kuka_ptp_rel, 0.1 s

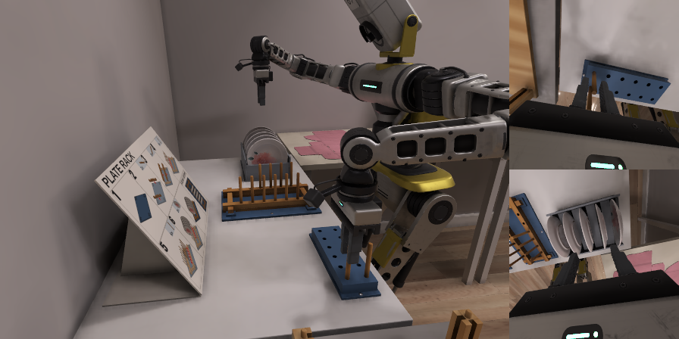R joints 109 70 -86 109 -76 108 46, 381 -330 282, 0 0 -100, -9 -100 0, 58. L joints 75 83 -84 108 -94 82 20, 368 414 90, -1 0 -100, -8 -100 0, 21. Torso joints 401. Base. Camera 627 855 447, -16 -92 -35, -98 19 -3

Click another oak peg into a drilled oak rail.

L: PTP_REL {A1 -1.30, A2 -0.45, A3 -0.69, A4 -0.32, A5 -1.25, A6 -1.86, A7 0.42}
